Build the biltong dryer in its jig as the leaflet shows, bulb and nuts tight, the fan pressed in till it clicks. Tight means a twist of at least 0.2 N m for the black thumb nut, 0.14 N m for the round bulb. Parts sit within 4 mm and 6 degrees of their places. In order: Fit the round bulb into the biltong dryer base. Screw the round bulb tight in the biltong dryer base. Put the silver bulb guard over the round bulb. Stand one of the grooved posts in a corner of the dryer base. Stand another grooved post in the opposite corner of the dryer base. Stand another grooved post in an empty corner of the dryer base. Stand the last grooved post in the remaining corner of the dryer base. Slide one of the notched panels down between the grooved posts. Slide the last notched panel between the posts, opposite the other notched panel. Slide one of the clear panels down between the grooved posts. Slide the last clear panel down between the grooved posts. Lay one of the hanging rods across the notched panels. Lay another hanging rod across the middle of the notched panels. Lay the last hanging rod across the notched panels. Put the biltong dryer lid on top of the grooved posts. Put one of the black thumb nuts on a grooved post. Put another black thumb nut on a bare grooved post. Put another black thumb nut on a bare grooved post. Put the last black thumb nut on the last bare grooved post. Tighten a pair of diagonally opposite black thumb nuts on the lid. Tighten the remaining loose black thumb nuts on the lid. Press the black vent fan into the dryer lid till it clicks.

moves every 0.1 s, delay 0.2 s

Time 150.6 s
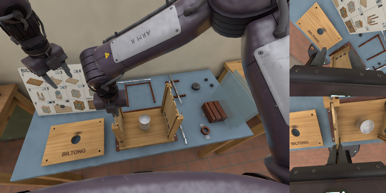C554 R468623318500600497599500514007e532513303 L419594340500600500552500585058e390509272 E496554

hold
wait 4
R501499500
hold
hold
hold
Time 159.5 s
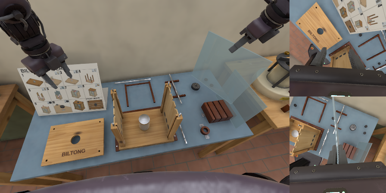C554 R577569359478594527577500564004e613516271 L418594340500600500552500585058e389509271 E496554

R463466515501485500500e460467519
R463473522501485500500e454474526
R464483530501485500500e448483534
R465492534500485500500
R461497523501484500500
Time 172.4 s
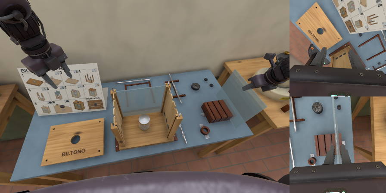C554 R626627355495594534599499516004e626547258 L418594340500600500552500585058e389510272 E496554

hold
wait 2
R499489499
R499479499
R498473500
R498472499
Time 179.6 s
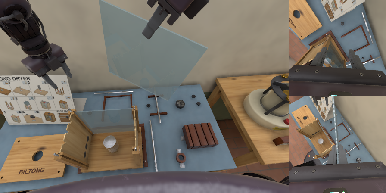C554 R497537319456585528541492591004e599498272 L418595340500600500552500585058e389510272 E496554

R460507462498487497500
R462509461497487496500e469489509
R465512460497488496500e466489508
R466515460497488495500e464491508
R468516459497487495500
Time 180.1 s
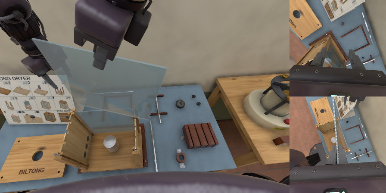C554 R472543297458590511516495599004e579490279 L418595340500600500552500585058e390510272 E496554

R471517461497488495500
R475515466498490495500
R482511475498493496500
R492504487499496499500
hold
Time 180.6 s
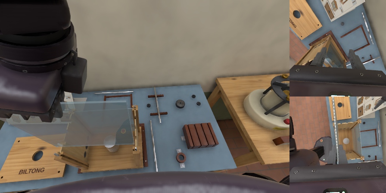C554 R457551279467594499495500600004e560487282 L419594340500600500552500585058e390509272 E496554

hold
hold
hold
hold
R502499498
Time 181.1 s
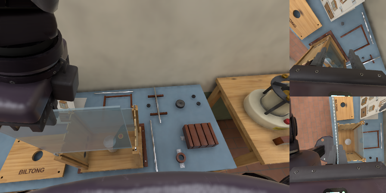C554 R456552278466594498494500600004e559487282 L419594340500600500552500585058e390509272 E496554

R503499498
hold
hold
hold
R502501499
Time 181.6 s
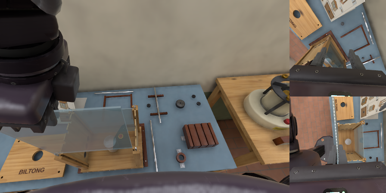C554 R457552278466594498494500600004e559487282 L419594340500600500552500585058e390509272 E496554

R504505499
R504513500
R503520499
R502517498
R501510498
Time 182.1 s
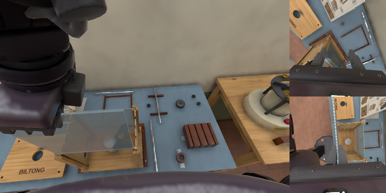C554 R457558278466594498494500600004e559489285 L419594340500600500552500585058e390509272 E496554

R501505499
R502504499
R502502498
hold
hold
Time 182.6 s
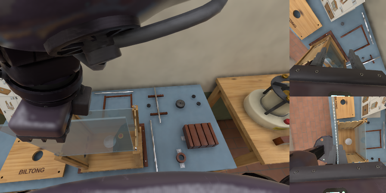C554 R458562278466594498494500600004e559490287 L419594340500600500552500585058e390509272 E496554

R501499499
hold
hold
R502498499
R503498499
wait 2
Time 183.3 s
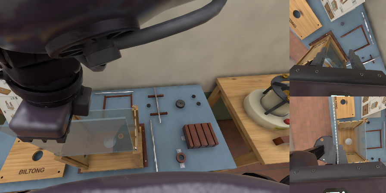C554 R458562278466594498494500600004e559490287 L419594340500600500552500585058e390509272 E496554

hold
R501514499
R501529499
R502536499e491508511
R502537499e489509511
R502539499e487511512
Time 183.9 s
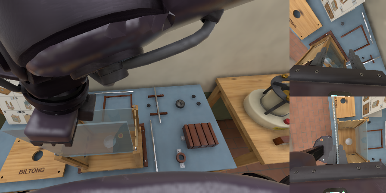C554 R458570278466594498494500600004e557493290 L419594340500600500552500585058e390509272 E496554

R502539498
R502538499
R502538499
R502538499
R502538499
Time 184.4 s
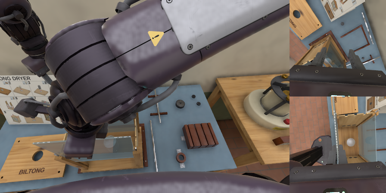C554 R458593278466594498494500600004e549500297 L419595340500600500552500585058e390510272 E496554

R502538499e482516509
R502537499e481516507
R501533499
R501528499
R502520499
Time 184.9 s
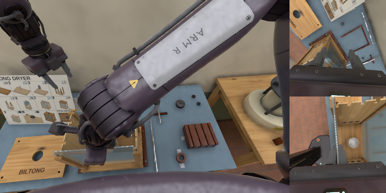C554 R458614278466594498494500600004e540509302 L419595340500600500552500585058e390509272 E496554

R502513499
R502505499
hold
hold
R501500499500501500514
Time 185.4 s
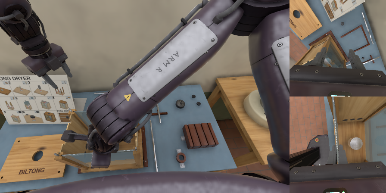C554 R458623278466594498494500600004e537513304 L419595340500600500552500585058e390509272 E496554

hold
R501500499500500500500
hold
hold
hold
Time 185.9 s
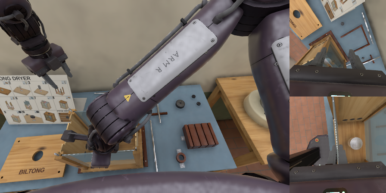C554 R458623278466594498495500600013e537513304 L419595340500600500552500585058e390509272 E496554

hold
hold
hold
hold
hold
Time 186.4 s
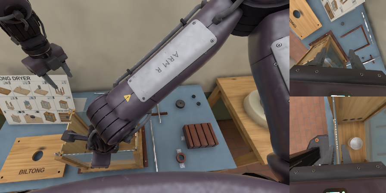C554 R458623278466594498495500600018e537513304 L419595340500600500552500585058e390509272 E496554

hold
R506487499 L510490499
R511475500 L520479500
R514469502500501500500 L529470500e519482505
R516470506500502499500 L533467500e525477503
R521475518500506496500 L530470500e525478502
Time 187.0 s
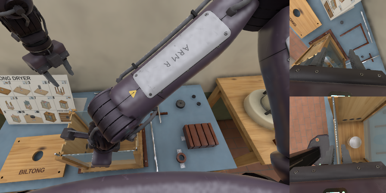C554 R460618279466594498495500600018e542510303 L423590340500600500552500585058e393507272 E496554

R526480530500510494508 L523476500e522481500
R529484538499513494500 L512487500e514489500
R533488539498515494500 L503496499
R537492537498516494500
R539496534498517495500e529498494
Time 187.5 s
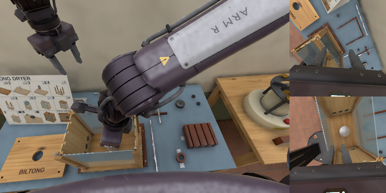C554 R472605291473596502509501600018e556503300 L435577340500600500552500585058e402497272 E496554

R539502530498518497500e529502495
R539510525498518499500e528508498 L502499498
R536519521499518500500
R531526518500518502500
R524533514500518504500
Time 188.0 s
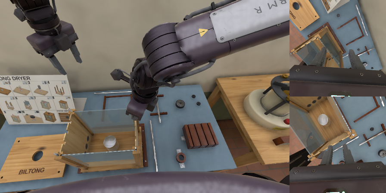C554 R494606310480598505544504590026e576505297 L435577340500600500552500585058e402497272 E496554

R518538510501517504500
R513542507503517504500
R509543504503517505500e509538515
R507545502503518504500e507544516
R505546501504518504500e503549515
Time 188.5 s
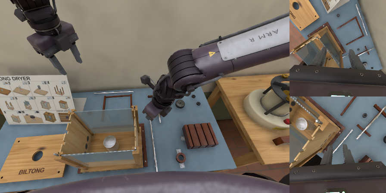C554 R505627317476596514571507571026e584521303 L435577340500600500552500585058e402497272 E496554

R503546498504517503500e500550513
R502547496504518502500e496553511
R502549492503518501500e490550508
R502548489503518499500
R503542483502518498500
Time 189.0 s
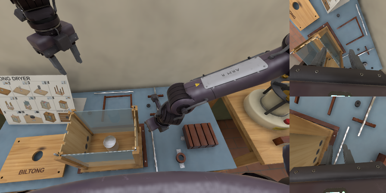C554 R507650317478594526588508546026e584543308 L435577340500600500552500585058e402497271 E496554

R505534475501517497500
R508519467501516496500
R508506465500514495500
R505510481500508497500
R501521499
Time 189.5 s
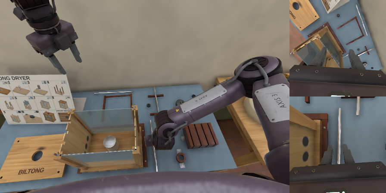C554 R510670304494594534599502513026e571567311 L435576340500600500552500585058e402497271 E496554

R501517505
hold
hold
hold
hold
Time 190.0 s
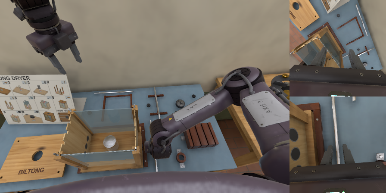C554 R511676302497594534600500508026e569571311 L435576340500600500552500585058e402497271 E496554

hold
L501499500
R499499500 L502499500
hold
hold
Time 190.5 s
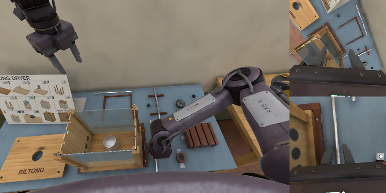C554 R511676302497594534600500508026e569571311 L435576340500600500552500585058e403497272 E496554

hold
R500507501
R499513504
R499515505
R499514505499500500500
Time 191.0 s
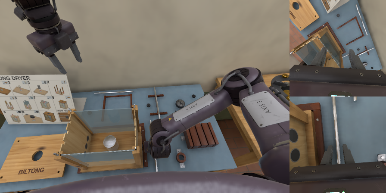C554 R510679304497594534600500508026e569572311 L435576340500600500552500585058e403497272 E496554

R500509502
hold
hold
R501499500501500500474
hold
hold
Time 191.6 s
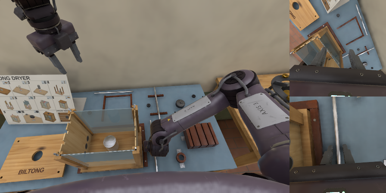C554 R510683305497594534600500508026e568573310 L435576340500600500552500585058e403497272 E496554

R500499499
hold
hold
hold
hold
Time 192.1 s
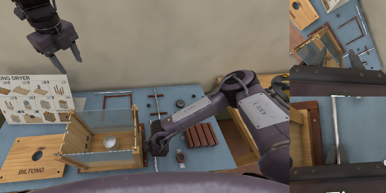C554 R510683305497594534600500508009e568573310 L435576340500600500552500585058e403497272 E496554

R501488499
R500475500500499500500e504485503
R499466506500495500500e507475505
R498461512500491500500
R498456516500487500500
R497452519500484500500
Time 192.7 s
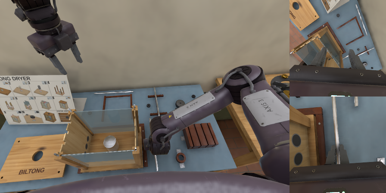C554 R509672307495594534599500513009e572564312 L435577340500600500552500585058e402497272 E496554

R497450521500483500500
R496449521500483500500
R496449521500483500500e521461490
R497450521500483500500e519464488
R497449520500482500500
